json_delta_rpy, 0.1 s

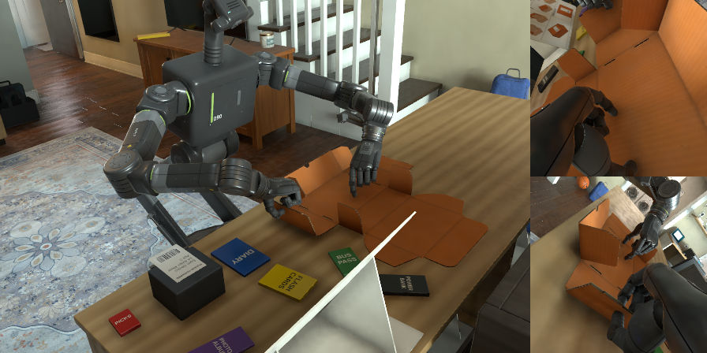R 574 -220 52, 14 23 -96, 3 97 24, 0, tips 18 36 105, 20 50 106, 6 44 71, -9 40 62, -21 40 56. L 607 57 15, 1 1 -100, -25 97 1, 46, tips 14 -6 121, 15 -89 122, 6 -44 74, -10 -40 66, -22 -39 59. Base. Camera 1282 -980 728, -63 61 -48, 72 69 -6

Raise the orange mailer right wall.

{"right": {"position": {"x": 0.1, "y": 3.8, "z": 2.5}, "rotation": {"roll": -2.9, "pitch": -0.1, "yaw": -0.2}, "index": {"index_x": 0.3, "index_y": -1.3, "index_z": -1.0}, "ring": {"ring_x": -0.5, "ring_y": 0.0, "ring_z": -1.3}}, "left": {"grip": 0.32}}
